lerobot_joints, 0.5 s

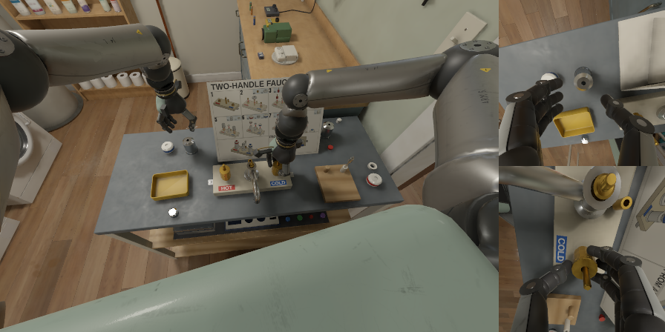R joints 89 48 -105 119 -75 -11 157, 444 -219 83, 5 1 -100, 100 5 5, 34, tips 0 -23 145, 23 16 145, 0 29 147, -23 17 146. L joints 103 1 -131 56 -61 33 -147, 672 82 142, 1 0 -100, -44 -90 0, 58, tips 0 39 145, 23 -37 146, 0 -37 147, -23 -37 146. Torso joints 761. Base. Head -16 58. Camera 122 -20 673, 51 -14 -85, -27 -96 0
{"right_j1.pos": 89.4, "right_j2.pos": 48.0, "right_j3.pos": -105.5, "right_j4.pos": 118.8, "right_j5.pos": -74.9, "right_j6.pos": -10.5, "right_j7.pos": 156.9, "right_grip.pos": 27, "right_thumb_x.pos": 0.0, "right_thumb_y.pos": -23.0, "right_thumb_z.pos": 144.8, "right_index_x.pos": 23.0, "right_index_y.pos": 16.4, "right_index_z.pos": 145.1, "right_middle_x.pos": 0.0, "right_middle_y.pos": 28.7, "right_middle_z.pos": 146.8, "right_ring_x.pos": -23.0, "right_ring_y.pos": 17.1, "right_ring_z.pos": 145.5, "left_j1.pos": 103.3, "left_j2.pos": 1.2, "left_j3.pos": -131.2, "left_j4.pos": 55.7, "left_j5.pos": -60.8, "left_j6.pos": 32.8, "left_j7.pos": -147.5, "left_grip.pos": 46, "left_thumb_x.pos": 0.0, "left_thumb_y.pos": 38.9, "left_thumb_z.pos": 145.2, "left_index_x.pos": 23.0, "left_index_y.pos": -37.2, "left_index_z.pos": 146.5, "left_middle_x.pos": 0.0, "left_middle_y.pos": -37.0, "left_middle_z.pos": 146.6, "left_ring_x.pos": -23.0, "left_ring_y.pos": -37.2, "left_ring_z.pos": 146.5, "t1.pos": 761.2, "forward.pos": 0.0, "left.pos": 0.0, "turn_left.pos": 0.0, "pan.pos": -15.9, "tilt.pos": 58.0}

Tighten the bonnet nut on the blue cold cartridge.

{"right_j1.pos": 89.7, "right_j2.pos": 47.7, "right_j3.pos": -105.8, "right_j4.pos": 119.1, "right_j5.pos": -74.8, "right_j6.pos": -10.9, "right_j7.pos": 160.5, "right_grip.pos": 36, "right_thumb_x.pos": 0.0, "right_thumb_y.pos": -31.3, "right_thumb_z.pos": 145.0, "right_index_x.pos": 23.0, "right_index_y.pos": 26.0, "right_index_z.pos": 146.1, "right_middle_x.pos": 0.0, "right_middle_y.pos": 35.6, "right_middle_z.pos": 146.8, "right_ring_x.pos": -23.0, "right_ring_y.pos": 27.5, "right_ring_z.pos": 146.5, "left_j1.pos": 103.4, "left_j2.pos": 1.2, "left_j3.pos": -131.2, "left_j4.pos": 55.8, "left_j5.pos": -60.9, "left_j6.pos": 32.8, "left_j7.pos": -147.5, "left_grip.pos": 46, "left_thumb_x.pos": 0.0, "left_thumb_y.pos": 39.3, "left_thumb_z.pos": 145.2, "left_index_x.pos": 23.0, "left_index_y.pos": -37.4, "left_index_z.pos": 146.2, "left_middle_x.pos": 0.0, "left_middle_y.pos": -36.6, "left_middle_z.pos": 146.8, "left_ring_x.pos": -23.0, "left_ring_y.pos": -37.4, "left_ring_z.pos": 146.2, "t1.pos": 760.8, "forward.pos": 0.1, "left.pos": 0.0, "turn_left.pos": 0.0, "pan.pos": -15.8, "tilt.pos": 58.0}
